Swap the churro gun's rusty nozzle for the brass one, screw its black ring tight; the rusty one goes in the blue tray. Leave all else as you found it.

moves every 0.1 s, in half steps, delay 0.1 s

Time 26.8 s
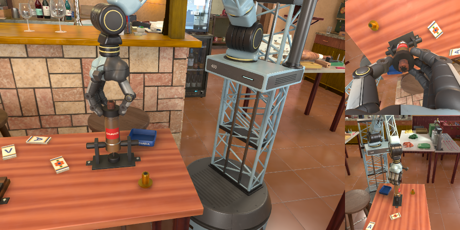C525 R455590442500600501401499514053t500464675i530528677m500540679r470528677e530448493

R497498505500404500500
R497498505500402500500
R495498504500402500500
R495498504500404500500
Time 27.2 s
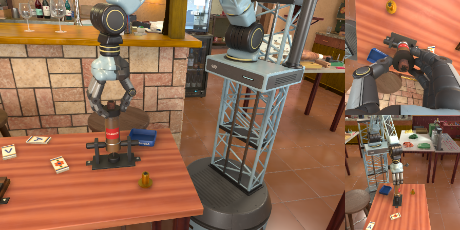C525 R455589443500600500416500446053t500464676i530528677m500540679r470528677e524447500

R496498502500404500500
R495498501501404498500
R495498501501402498500
R495498501500402500500
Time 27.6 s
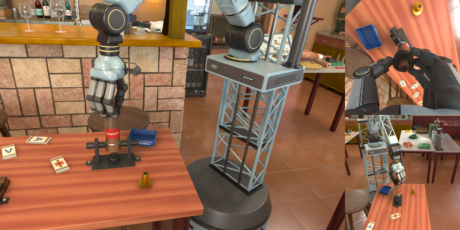C525 R455589443500600500470500404053t500464676i530528677m500540679r470528677e518448507

R496498500500404500500
R496498500500404500500
R497498498502402501500m500484497r500498500
R497498498502402501500
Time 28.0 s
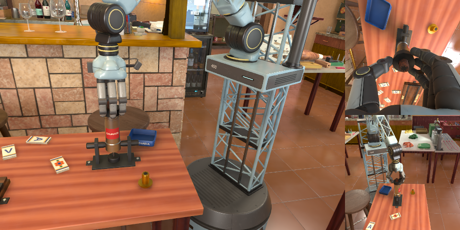C525 R454589443500600500539500408053t500464676i530528677m500540679r470528677e512449514

R498498499500404500500
R498496499500404500500
R499496497500402500500
R499496497500402500500
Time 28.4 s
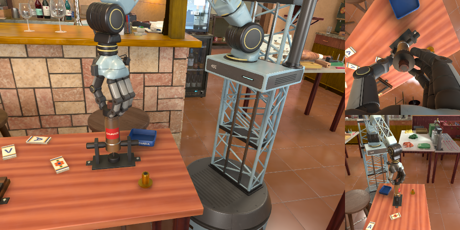C525 R454589443500600500590500456053t500464676i530528677m500540679r470528677e506452521

R501496498500402500500
R501494498499404502500
R503494499499404502500
R503494499499402502500
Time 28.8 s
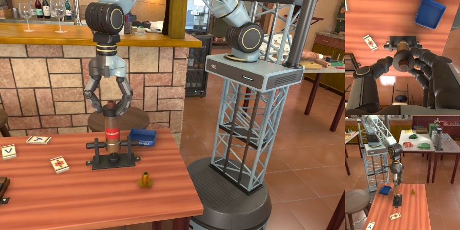C525 R454589442500600500597500525053t500464676i530528677m500540679r470528677e499456527

R503494499500408500500
R502494501500442500500
hold
hold
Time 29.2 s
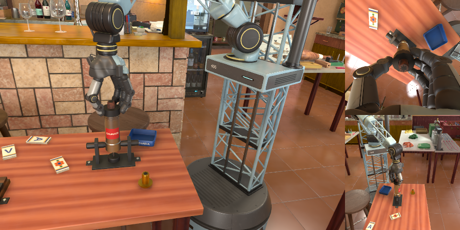C525 R454589442501600500565500576053t500464676i530528677m500540679r470527677e494460532

hold
R502498501500500500500
hold
hold
hold
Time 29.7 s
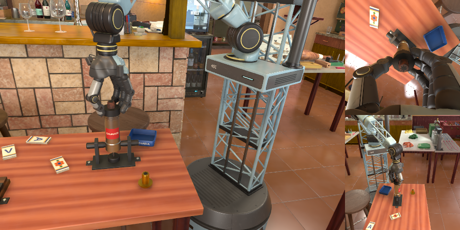C525 R454589442500600500564499577053t500464676i530528677m500540679r470527677e494460532

R500500500500500500500
hold
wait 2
R501496503t500510498m500489498r500499499
R502494504499502502500t500503500m500497500r500499500
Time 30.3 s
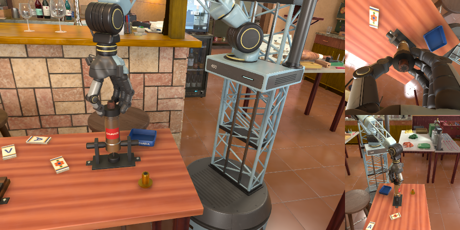C525 R454589442501600501564499577053t500464676i530528677m500540679r470527677e494460532

Rt500499500i500501500m500501500r500501500
R501496503500502500500
R500496500500502500500t500500499i500502500m500501500r500502500
R500498500i500502500m500502500r500502500
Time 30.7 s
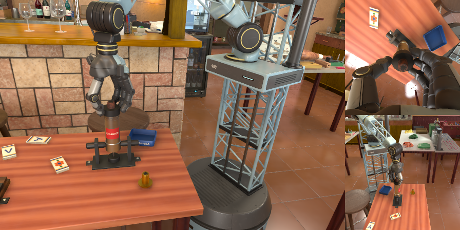C525 R454588442500600500565500576057t500461676i530528677m500541679r470528677e494459532

R502498501500502500500t500498499i500504500m500504500r500504500
R502500501500506500500t500494499i500510500m500507499r500510500
R500500500500524500500t500490500i500514501m500508500r500514501
R500500500500546500500t500492500m500505499r500512501
